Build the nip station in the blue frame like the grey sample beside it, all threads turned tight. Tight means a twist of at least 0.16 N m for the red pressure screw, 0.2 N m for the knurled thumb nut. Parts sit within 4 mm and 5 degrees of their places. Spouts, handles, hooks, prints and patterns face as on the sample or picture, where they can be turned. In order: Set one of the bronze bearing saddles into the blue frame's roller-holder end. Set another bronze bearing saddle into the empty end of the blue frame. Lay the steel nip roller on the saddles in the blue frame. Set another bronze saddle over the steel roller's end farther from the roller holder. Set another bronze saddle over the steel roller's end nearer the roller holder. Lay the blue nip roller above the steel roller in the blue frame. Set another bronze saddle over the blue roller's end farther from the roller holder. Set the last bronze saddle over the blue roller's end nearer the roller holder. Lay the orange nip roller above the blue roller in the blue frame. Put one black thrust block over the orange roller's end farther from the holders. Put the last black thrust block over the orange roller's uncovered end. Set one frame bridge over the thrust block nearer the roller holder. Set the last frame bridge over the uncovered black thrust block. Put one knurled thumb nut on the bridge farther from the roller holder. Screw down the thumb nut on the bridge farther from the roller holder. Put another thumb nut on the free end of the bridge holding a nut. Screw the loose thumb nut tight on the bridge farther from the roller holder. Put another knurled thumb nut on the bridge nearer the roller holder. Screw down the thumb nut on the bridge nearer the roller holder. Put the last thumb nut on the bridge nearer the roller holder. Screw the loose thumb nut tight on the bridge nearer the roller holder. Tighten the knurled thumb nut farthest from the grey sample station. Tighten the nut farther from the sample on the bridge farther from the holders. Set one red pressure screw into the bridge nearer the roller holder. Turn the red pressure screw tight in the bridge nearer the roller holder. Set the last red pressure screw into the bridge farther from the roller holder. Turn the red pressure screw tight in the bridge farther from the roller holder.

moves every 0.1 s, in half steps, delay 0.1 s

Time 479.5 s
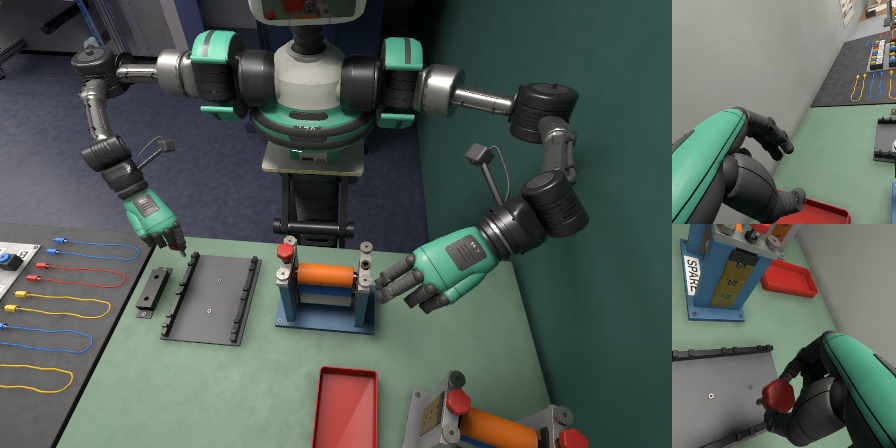C552 R415660362499600501570501429018t515524624i515568625m507545562r490542556l478542551e358613451 L524616311460591508578530554038t515480625i524427625m506426625r490460566l478461560e598598391

R588432486500470497500
R593438488501468498500
R597444486500468500500e520454401
R600450486500468500500e530446401
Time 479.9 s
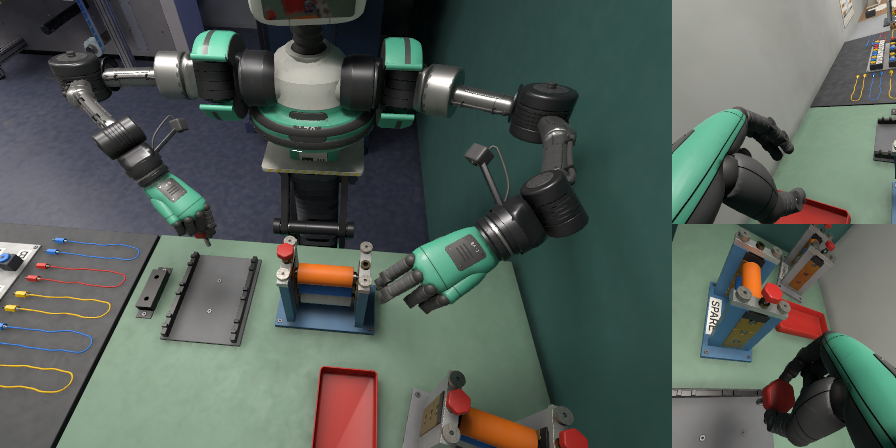C552 R434645360499600500585501447018t515524624i515568625m507545562r490542556l478542551e359606432 L524616311460591508578530554038t515480625i524427625m506426625r490460566l478461560e598598391

R601456484500466497500t500512497r500501499 Le498494499
R605468485500464497500
R608474485498464499500
R611486485500464500500
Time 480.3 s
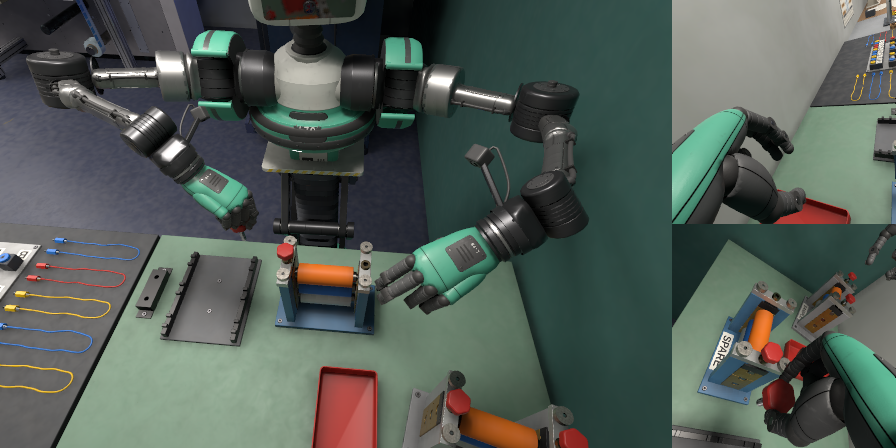C552 R456636356499600501596501471018t515524624i515568625m507545562r490543556l478542551e367595410 L524616311460591508578530554038t515480625i524427625m506426625r490460566l478461560e598597391

R611494485501464498500
R611506485500462497500e584494414
R609514483498462499500e591498422
R608520485498464499500e600508427
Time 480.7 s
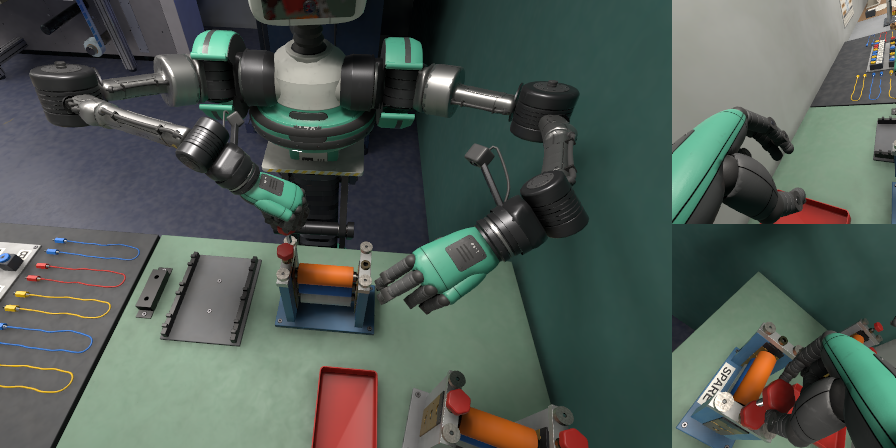C552 R480634353499600501600501498018t514524624i515568625m507545562r490543556l478542551e384591390 L524616311460591508578530554038t515480625i524427625m506426625r490460566l478461560e598597391

R607522487498464499500e602518437
R597524489498468499500e598518450
R584522488498472499500e590518464
R569518491498476499500
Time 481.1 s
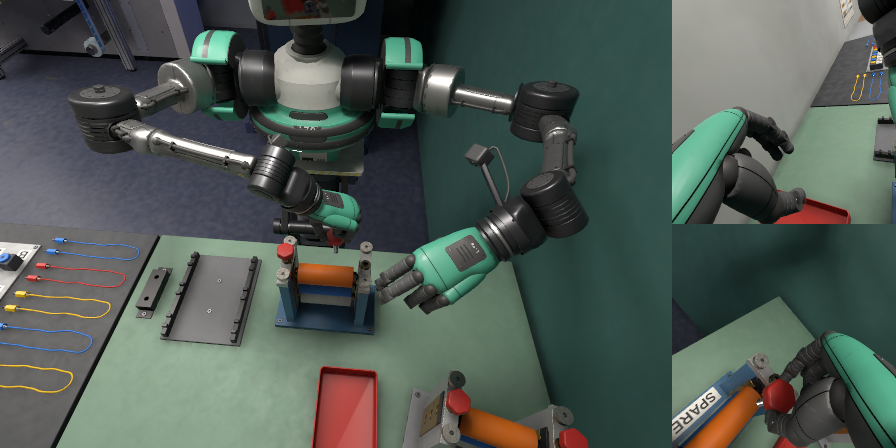C552 R503639350499600501597501525018t514524624i515568625m507545562r490543556l478542551e407594376 L524616311460591508578530554038t515480625i524427625m506426625r490460566l478461560e598597391

R555518495500482500500
R539516494498488499500
R525516495498490499500
hold
